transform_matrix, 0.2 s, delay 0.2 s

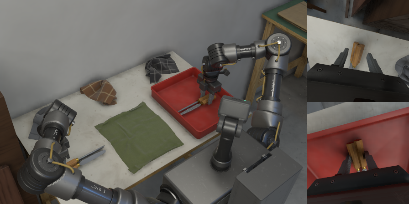R 448 -354 18, 0 0 -100, -100 2 0, 40. L 482 377 62, 1 0 -100, 100 -2 1, 56. Base. Camera -388 659 1212, 56 -46 -69, -61 -79 3
right matrix: -0.019 -1.000 0.000 0.448 -1.000 0.019 0.001 -0.354 -0.001 0.000 -1.000 0.018; gripper: 0.040
left matrix: 0.021 1.000 0.006 0.482 1.000 -0.021 -0.004 0.377 -0.004 0.006 -1.000 0.062; gripper: 0.056
base: 0.000 0.000 0.000

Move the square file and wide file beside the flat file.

right matrix: -0.019 -1.000 0.001 0.448 -1.000 0.019 0.001 -0.354 -0.001 -0.001 -1.000 0.022; gripper: 0.033
left matrix: 0.021 1.000 0.006 0.482 1.000 -0.021 -0.004 0.377 -0.004 0.006 -1.000 0.063
